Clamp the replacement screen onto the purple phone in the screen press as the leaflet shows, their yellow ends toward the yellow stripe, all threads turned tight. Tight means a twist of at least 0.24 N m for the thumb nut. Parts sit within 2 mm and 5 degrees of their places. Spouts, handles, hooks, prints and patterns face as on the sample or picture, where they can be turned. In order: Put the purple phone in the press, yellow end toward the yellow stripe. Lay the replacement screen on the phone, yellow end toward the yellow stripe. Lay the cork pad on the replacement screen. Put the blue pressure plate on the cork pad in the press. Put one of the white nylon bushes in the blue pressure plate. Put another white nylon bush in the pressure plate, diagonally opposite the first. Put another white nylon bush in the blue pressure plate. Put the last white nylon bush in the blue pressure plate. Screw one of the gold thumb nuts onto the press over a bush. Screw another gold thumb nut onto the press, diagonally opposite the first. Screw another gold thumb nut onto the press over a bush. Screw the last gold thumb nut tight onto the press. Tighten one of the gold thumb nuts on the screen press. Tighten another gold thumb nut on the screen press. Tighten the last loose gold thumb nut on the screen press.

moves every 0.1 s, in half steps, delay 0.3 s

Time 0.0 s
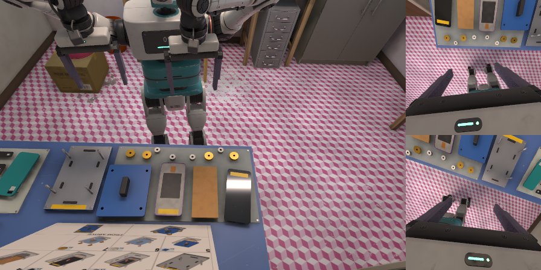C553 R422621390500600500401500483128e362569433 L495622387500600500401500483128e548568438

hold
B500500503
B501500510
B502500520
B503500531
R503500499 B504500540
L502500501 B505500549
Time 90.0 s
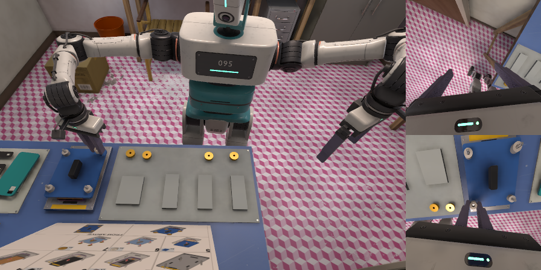C553 R410669356500600500403500525021e388612427 L603635339500600500413500450128e647584397

hold
hold
hold
R500506500
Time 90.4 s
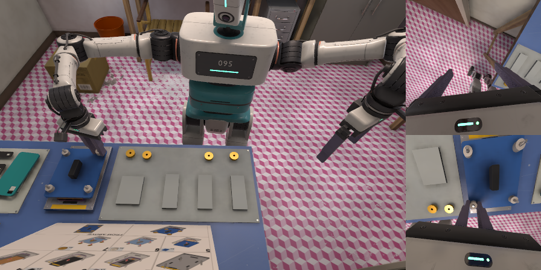C553 R410672356500600500403500525021e388613427 L603635339500600500413500450128e647584397

R500514500
R500518500
R500514500
R500508500
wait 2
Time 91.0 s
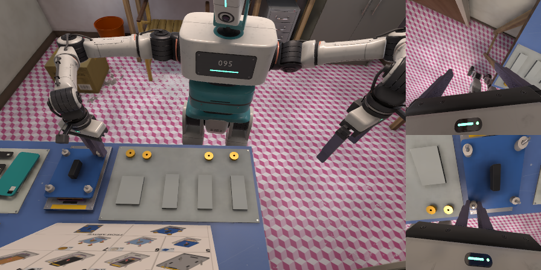C553 R411674356500600500403500525021e388613427 L603635339500600500413500450128e647584397

R500502500500500500523
hold
hold
hold
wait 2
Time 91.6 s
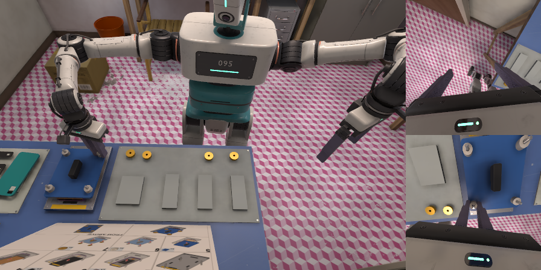C553 R411675356500600500403500525021e388614427 L603635339500600500413500450128e647584397

hold
hold
R500484500
R502468501500496500500e502488497
R510456503500476500500e502484497
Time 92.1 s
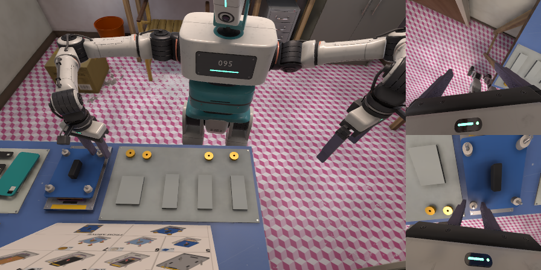C553 R411675356500600500403500525044e388614427 L603635339500600500413500450128e647584397

R524454507500454500500
R544462511500432500500
R560474515500416500500
R565490518502412501500
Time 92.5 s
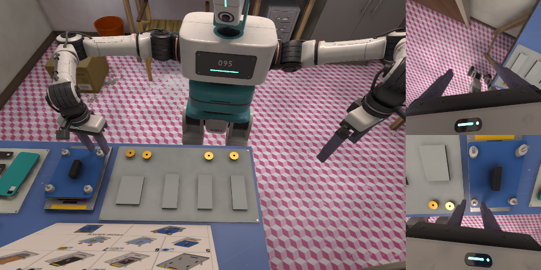C553 R412668356500600500401500513044e388612427 L603635339500600500413500450128e647584397

R565506518503412499500
R557524516501410498500
R545538514500412500500e502500492
R532552509500420500500
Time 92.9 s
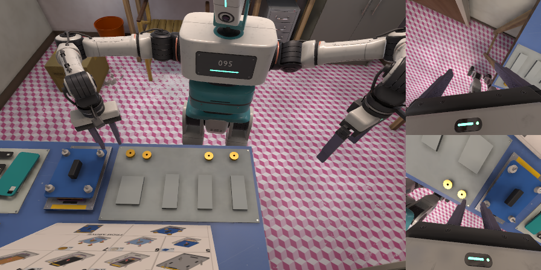C553 R425664360499600500412499453044e388610424 L603635339500600500413500450128e647584397

R520562505501432498500
R510556503501458498500
R503538502498484499500
R500520500498496499500
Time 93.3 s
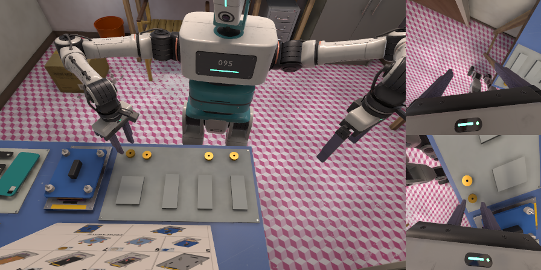C553 R434673362499600500456500410044e389611422 L603635339500600500413500451128e647584397

hold
R500500500
hold
R500500500
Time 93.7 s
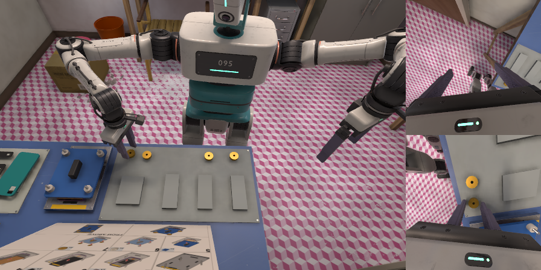C553 R434680362500600500469500405044e389613422 L603635339500600500413500450128e648584397

R498506499
R498512499
R500516500
R500518500
R500516500
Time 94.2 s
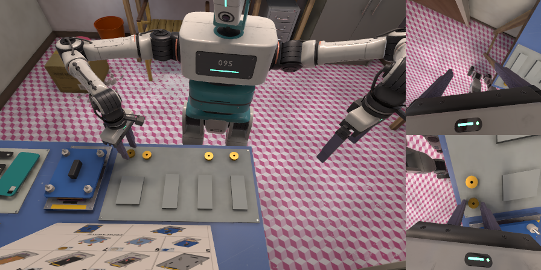C553 R434681362500600500468500405044e389614422 L603635339500600500413500450128e648584397

R501512498
R500508500
hold
R500500500
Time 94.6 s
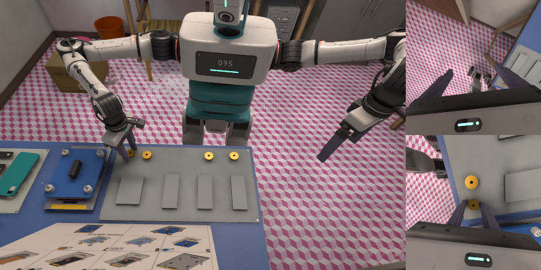C553 R434685362500600500468500405044e389614422 L603635339500600500413500450128e648584397

R500500500500500500485
hold
R500500500
hold
hold
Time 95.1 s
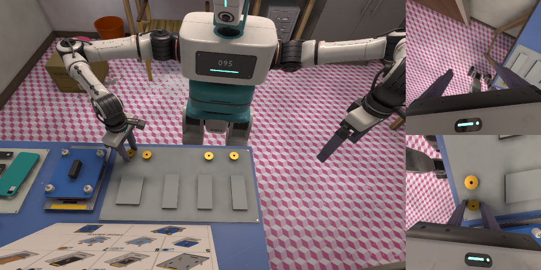C553 R434685362500600500468500405044e389615422 L603635339500600500413500450128e648584397

hold
R500484500500498500495
R498466499500494500500
R491444500500478500500
R480432498502462501500
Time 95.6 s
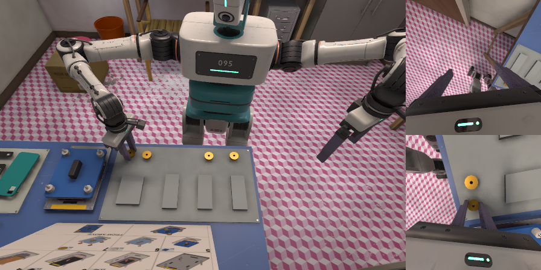C553 R434685362500600500468500405032e389615422 L603635339500600500413500450128e648584397

R465434497502448501500
R451444493500440500500
R436456492500436500500
R423466491500434500500
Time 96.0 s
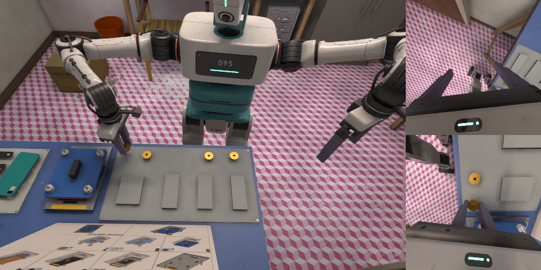C553 R431673362500600500489500401032e388613423 L603635339500600500413500450128e648584397

R407478489500434500500
R395488487499434502500
R388496487499436502500
R390502487499436502500
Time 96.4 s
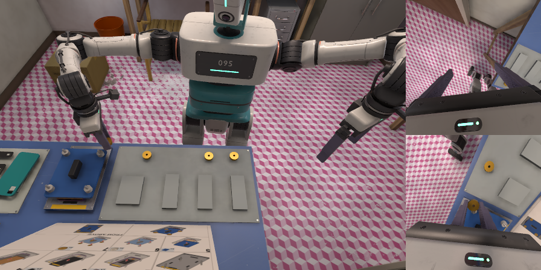C553 R416664360501600500536500407032e388612427 L603635339500600500413500450128e648584397

R393506486499436502500e501496503
R401508488499438502500e502494497
R429512492499456502500e501496494
R460514494499474502500
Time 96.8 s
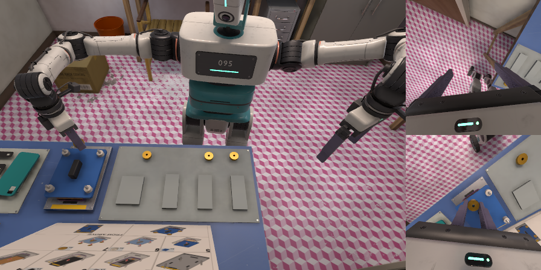C553 R396663358501600500571500430032e387613430 L603635339500600500413500450128e648584397

R482510495498488503500
hold
R500500500
hold
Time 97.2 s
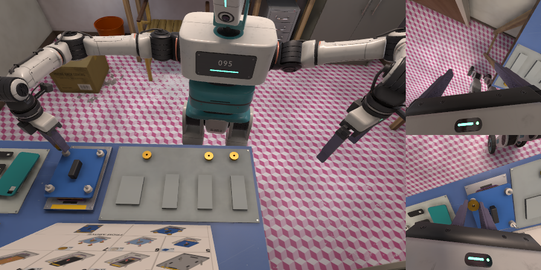C553 R379665356501600500591499458032e387612429 L603635339500600500413500450128e648584397

hold
R501502498
R501506498
R501512498
R500518500
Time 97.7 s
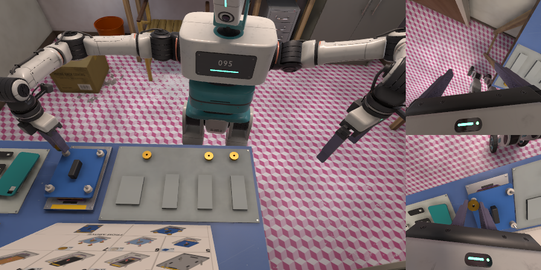C553 R379666356500600500591500458032e387612430 L603635339500600500413500450128e648584397

R500520500
R500516500
R500508500
hold
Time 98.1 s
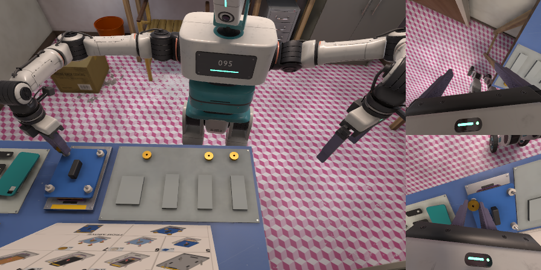C553 R379669356500600500591500458032e387612430 L603635339500600500413500450128e647584397

hold
R500502500500544500500
R500502500500590500500
R500502500500606500500
R500502500500606500500
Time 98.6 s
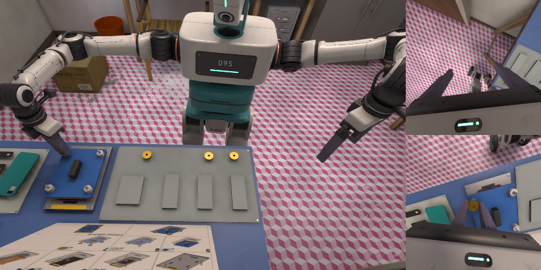C553 R379670356500600500591500458032e387613430 L603635339500600500413500450128e647584397

R500502500500608500500
R500502500500608500500
R500502500500608500500
R500502500500608500500e502494501
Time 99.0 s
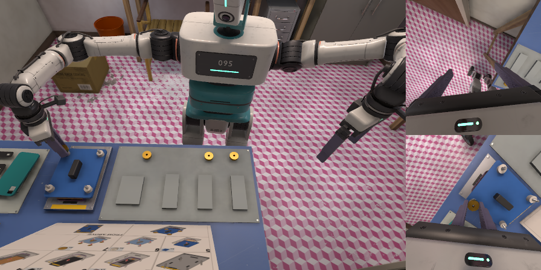C553 R379670356500600500549500413032e387613430 L603635339500600500413500451128e647584397

R501502498500608500500
R501502498500608500500
R501502498500608500500
R501502498500608500500
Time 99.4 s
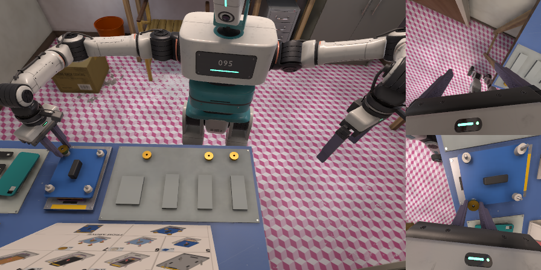C553 R379670356500600500461500408032e387613430 L603634339500600500413500451128e648584397

R501502498500606500500
R501502498500606500500
R499502497500608500500
R499502497500608500500e500494500 Le499500502
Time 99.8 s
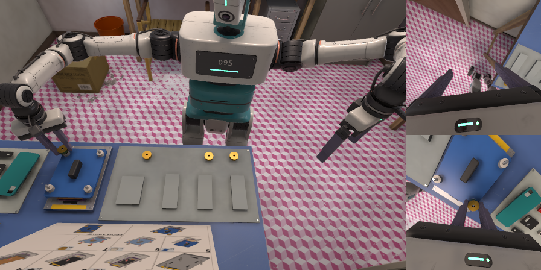C553 R379670356500600500407500464032e387613430 L603635339500600500413500451128e648584397

R499502497500608500500
R499502497500608500500
R498502499500608500500
R498502499500608500500
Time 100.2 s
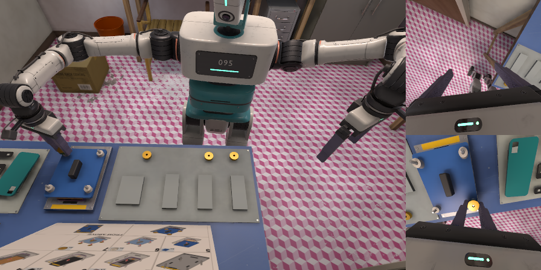C553 R379670356500600500409500542032e387613430 L603635339500600500413500450128e648584397

R498502499500608500500
R498502499500608500500
R498502499502608501500
R498502499502608501500e503494499
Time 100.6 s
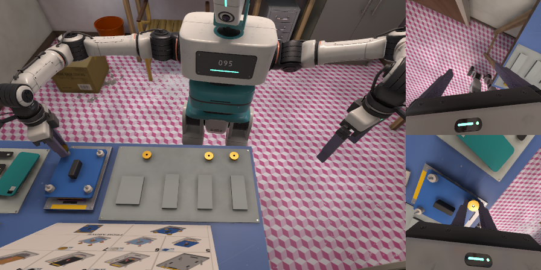C553 R379670356500600500468500595032e387613430 L603635339500600500413500450128e647584397

R498502499500608500500
R498502499500608500500
R498502499500608500500
R500502500500600500500
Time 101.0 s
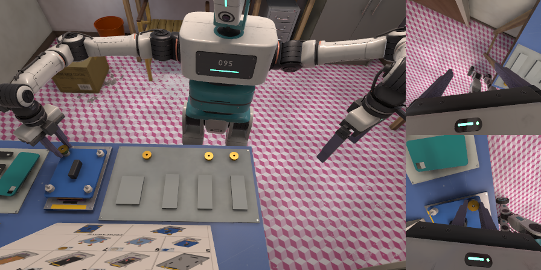C553 R379671356500600500546500589032e387613430 L603634339500600500413500451128e647584397

R499502502500564500500
hold
hold
hold
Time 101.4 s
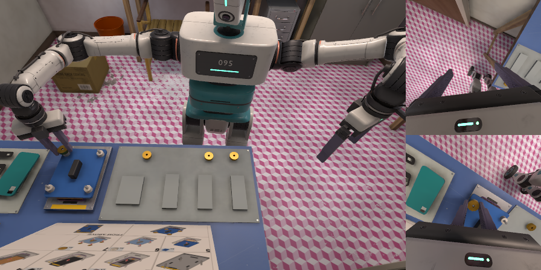C553 R379671356500600500595500530032e387613430 L603635339500600500413500450128e647584397

R500502500500500500510
R500502500500500500508
hold
hold
hold
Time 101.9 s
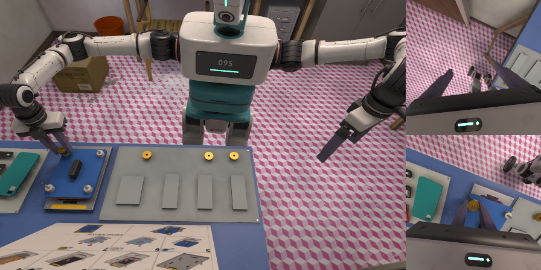C553 R379671356500600500598500520032e387613430 L603635339500600500413500450128e647584397

hold
R500500500500476500500
R500500500500432500500
R500500500500402500500
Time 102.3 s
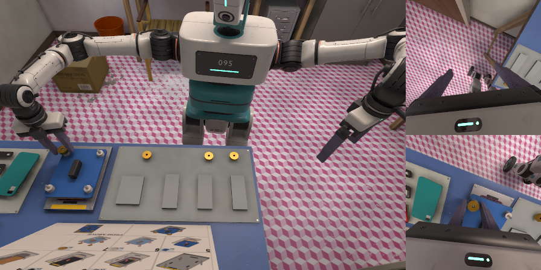C553 R379671356500600500598500520040e387613430 L603635339500600500413500450128e647584397

R500500500500394500500
R500500500500392500500e503494499
R500500500500390500500
R500498500500390500500
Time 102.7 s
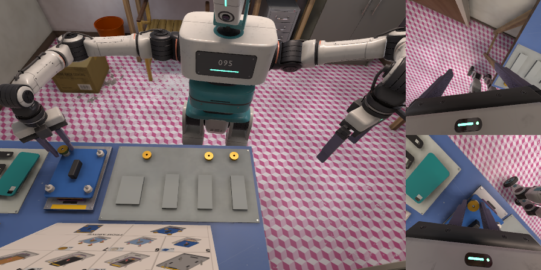C553 R379671356500600500575500567040e387614430 L603635339500600500413500450128e647584397

R500500500500392500500
R500500500500392500500
R500500500500392500500
R500500500500392500500
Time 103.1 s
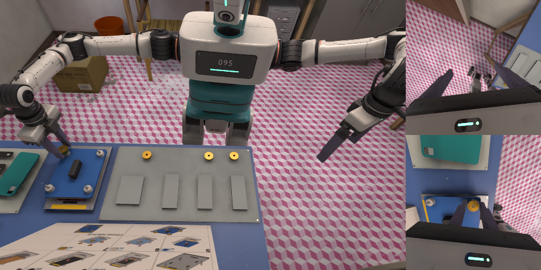C553 R379671356500600500502500600040e387613430 L603635339500600500413500450128e648583397

R500500500500392500500
R500500500502392501500
R500500500502392501500e501494498 Le499500502
R500500500500392500500
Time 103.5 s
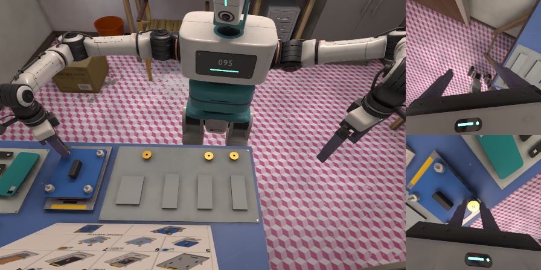C553 R379671356500600500429500571040e387614430 L603635339500600500413500450128e648583397

R500498500498390499500
R500500500500390500500
R498500499500392500500
R500500500500392500500
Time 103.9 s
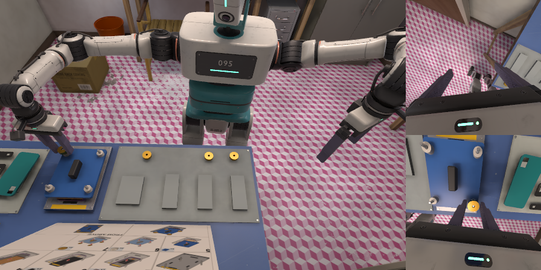C553 R379671356500600500400500497040e387613430 L603635339500600500413500450128e647584397

R500500500500392500500
R500500500500392500500
R500500500500392500500e502494501
R500500500500392500500
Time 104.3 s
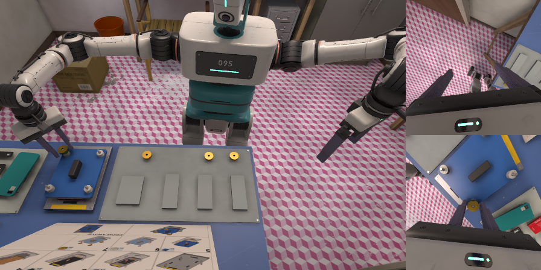C553 R379671356500600500434500425040e387614430 L603635339500600500413500450128e647583397

R500500500500390500500
R500500500500390500500
R500500500498392499500
R500500500498392499500
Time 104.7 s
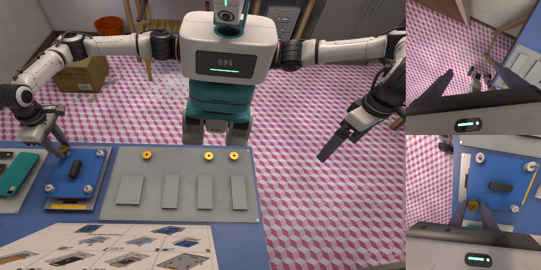C553 R379671356500600500509500400040e387613430 L603635339500600500413500451128e647583397

R500500500500392500500
R500500500500416500500
R500500500500458500500
hold
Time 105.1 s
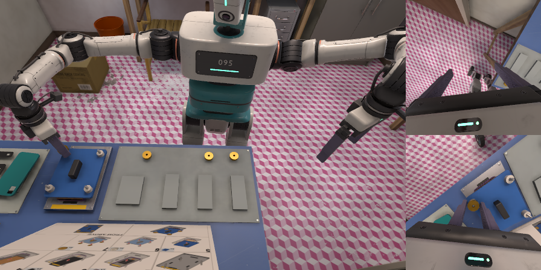C553 R379671356500600500579500438040e387614430 L603635339500600500413500450128e647583397

hold
R500500500500502500489
hold
hold
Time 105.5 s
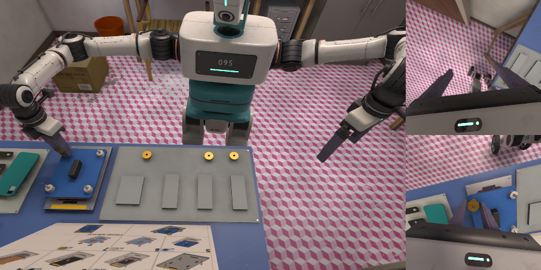C553 R379671356500600500593500463040e387614430 L603635339500600500413500450128e647583397

hold
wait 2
R500500500500524500494
R500500500500568500500e499492502 Le499500502
R500500500500598500500
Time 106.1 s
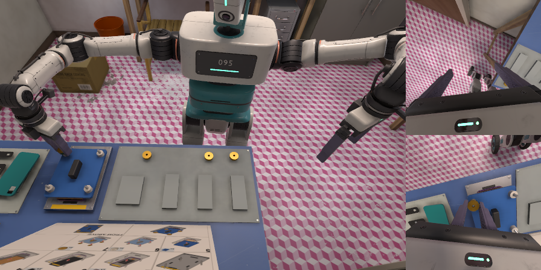C553 R379671356500600500593500463033e387614430 L603635339500600500413500450128e647583398

R500500500500606500500
R500500500500608500500
R500500500500610500500
R500500500500610500500
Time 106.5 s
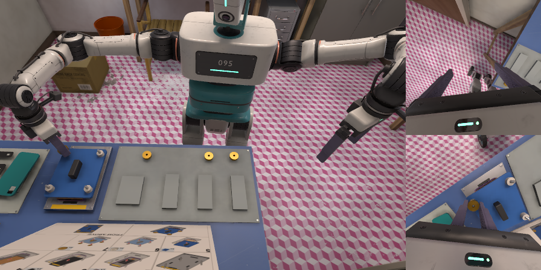C553 R379671356500600500569500427033e387613430 L603635339500600500413500450128e647583398

R500500500500608500500
R500500500500608500500
R500500500502608501500
R500500500502608501500e501494498 Le500502500
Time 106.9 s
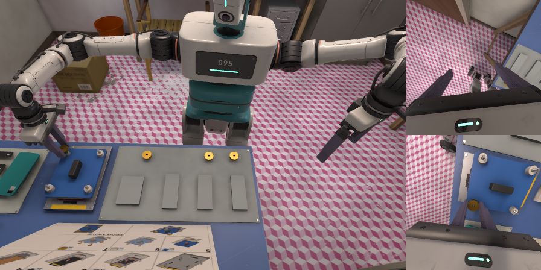C553 R379671356500600500494500400033e387613430 L603635339500600500413500450128e647583398

R500500500500608500500
R500500500500610500500
R500500500500610500500
R500500500500608500500
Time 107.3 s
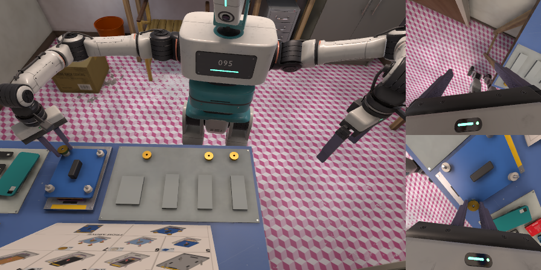C553 R379671356500600500424500435033e387613430 L603635339500600500413500451128e647583398

R501500498500608500500
R498500499500608500500
R498500499500608500500
R498500499500610500500e503494499
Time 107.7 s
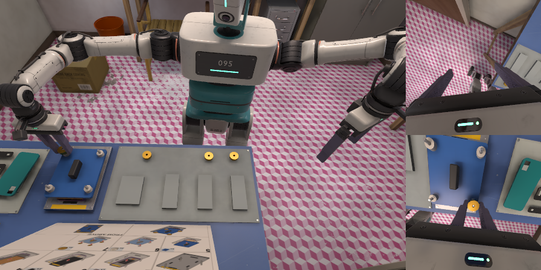C553 R379671356500600500401500511033e387613430 L603635339500600500413500450128e647583398

R498500499500610500500
R498500499500610500500
R498500499500608500500
R498500499500608500500
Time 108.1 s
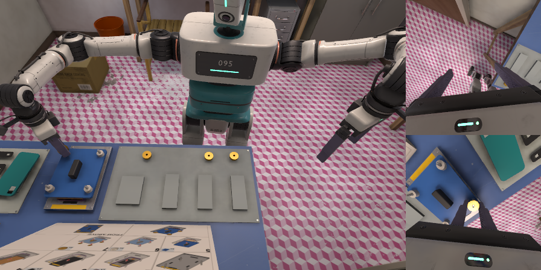C553 R379671356500600500440500580033e387613430 L603635339500600500413500450128e647583398

R498500499500608500500
R498500499500610500500
R498500499500610500500
R500500500500608500500e502494501
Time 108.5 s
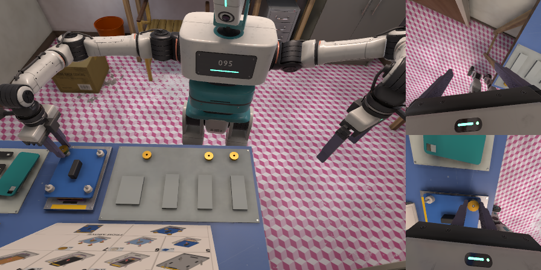C553 R379671356500600500517500599033e387613430 L603635339500600500413500451128e647583398

R500500500500608500500 Le503506499
R500500500500584500500
R500500500500542500500
hold
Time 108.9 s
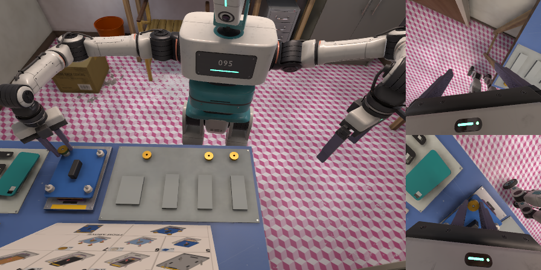C553 R379671356500600500583500555033e387613430 L603634339500600500413500451128e647583398

hold
R500500500500500500510
R500500500500500500507
hold
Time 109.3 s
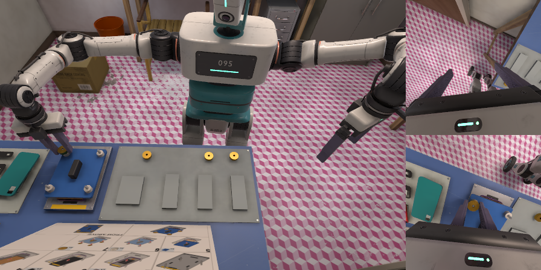C553 R379671356500600500598500520033e387613430 L603635339500600500413500450128e647584397

hold
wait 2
R500500500500492500500
R500500500500454500500
R500500500500414500500
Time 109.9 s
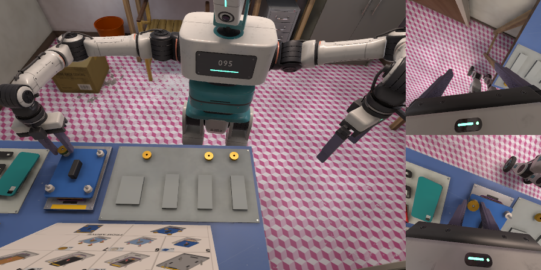C553 R379671356500600500598500520040e387613430 L603635339500600500413500450128e647584397

R500500500500396500500
R500500500500392500500e502494501
R500500500500392500500
R500498500500392500500
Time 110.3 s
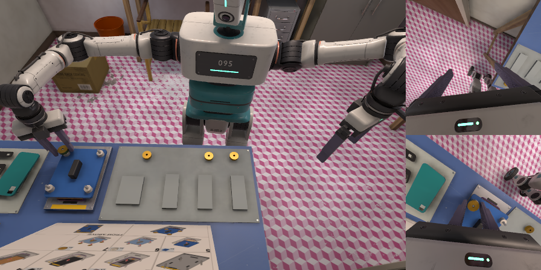C553 R379671356500600500586500551040e387614430 L603635339500600500413500450128e647584397

R499500502500392500500
R500500500500392500500
R500500500500390500500
R500500500500390500500
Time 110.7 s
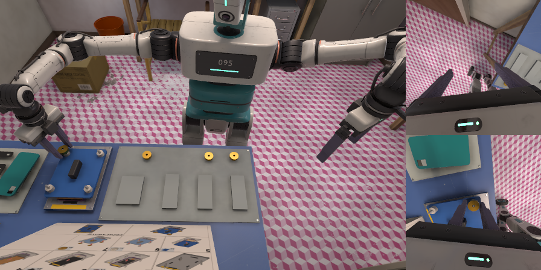C553 R379671356500600500523500597040e387613430 L603635339500600500413500450128e648584397

R500500500500392500500
R500500500502392501500
R500500500502392501500e501494498 Le499500502
R500500500500392500500
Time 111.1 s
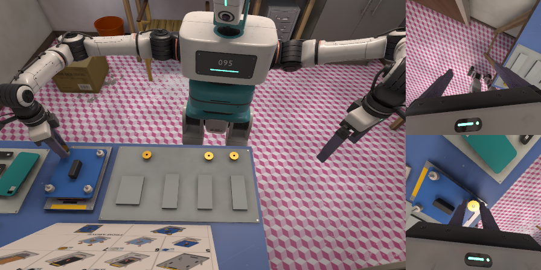C553 R379671356500600499444501583040e387614430 L603635339500600500413500450128e648584397

R500498500498392499500
R500502500500392500500
R500502500500392500500
R500500500500390500500
